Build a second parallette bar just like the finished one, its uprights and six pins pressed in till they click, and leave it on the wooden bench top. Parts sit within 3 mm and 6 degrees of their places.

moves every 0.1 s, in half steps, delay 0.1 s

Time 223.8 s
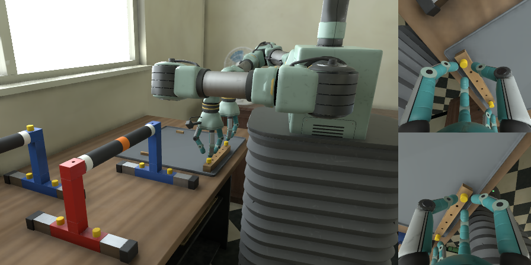C518 R532598547500600499592500461030t500477647i520511647m480511646e578517596 L513598501500600500408500539030t500523646i520489647m480488647e485525438

hold
hold
hold
hold
R501512496502500500500 L501512496
R501526496 L503526494
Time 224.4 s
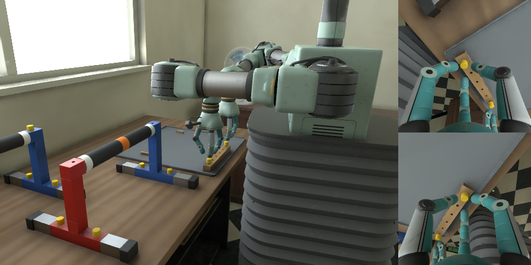C518 R532598547500600499592500461030t500477647i520511647m480511646e578516595 L512598501500600500408500540030t500523646i520489647m480488647e485525438

R501536496 L503536494
R501534496 L501534494
R502522498 L501524496
R502510498
hold
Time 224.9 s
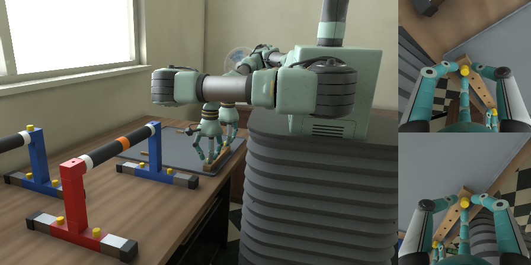C518 R532604547500600500592500461030t500477647i520511647m480511646e575519595 L512604500500600500408500540030t500523646i520489647m480488647e485529437

hold
L502498498
hold
Rt500504500i496498500m503498500 Lt500496500i496502500m503502500
Rt500511500i490494500m510494500 Lt500489500i490506500m510506500
Rt500507500i495497499m506497500 Lt500492497i489506495m510506495
Rt500509496i488493494m511494495 Lt500498500i498501500m502501500
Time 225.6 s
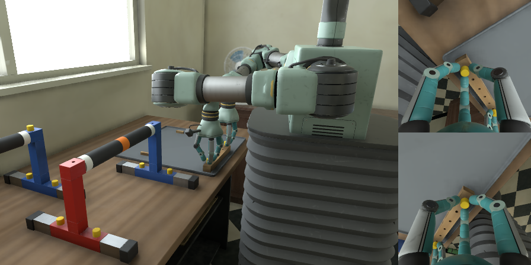C518 R532605547500600500592500461017t500484647i515508647m485508647e575519595 L513605500500600500408500539017t500516647i514492647m485491647e485530437

Rt500519489i475486483m524486484 Lt500495498i494503497m506504497
Rt500529481i465480470m534480470 Lt500483492i479512488m521512488
Rt500529480i464479468m535480468 Lt500472483i467519473m533519473
Ri465480468 Lt500470479i464520467m536521467
Rm535480468 L502492498i465520468
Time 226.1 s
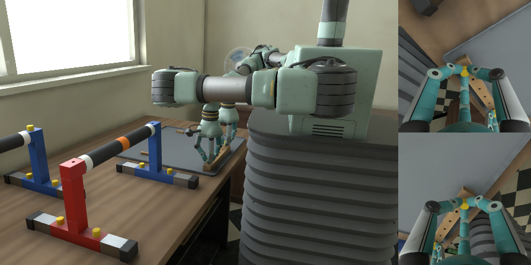C518 R532605547500600500592500461010t500487645i511506645m488507645e575519595 L513605500500600500408500539011t500513645i511494645m488493645e485530437

L502472498
L499444496t500472480m535521468
L490410489
L479386479
L463374465
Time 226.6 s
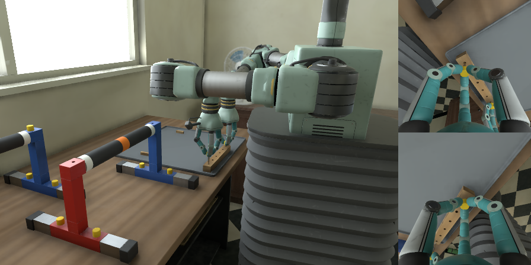C518 R532605547500600500592500461010t500488645i511506645m488507645e575519595 L512596500500600500408500539010t500512645i511494645m488493645e485525437

R502494498 L449374454
R502472498 L440376448
R499444496 L436378442
R488412487 L433382439
R477388479 L430386433500498500500
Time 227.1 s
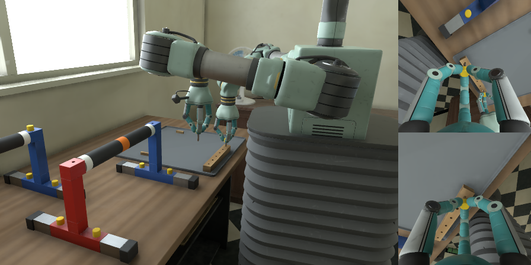C518 R532600546500600500592500461010t500488645i511506645m488507645e576518595 L501572491500600500408500539010t500512645i511494645m488493645e482508425

R457378466e455430478 L427396423
R441378454502500500500e433428471 L422408414
R430384445e420424460 L418422404
R425388440 L415438397
R420392434 L416454388
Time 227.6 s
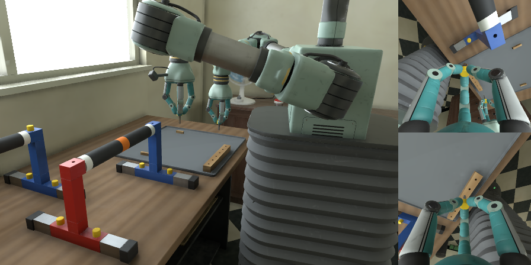C518 R522578539500600501592500461010t500488645i511506645m488507645e569506592 L485554476500600500408500539010t500512645i511494645m488493645e482495407

R418398429 L416466384
R416408419 L417478380
R413420413 L417486378
R410432405 L417490378
R408444400 L417492378
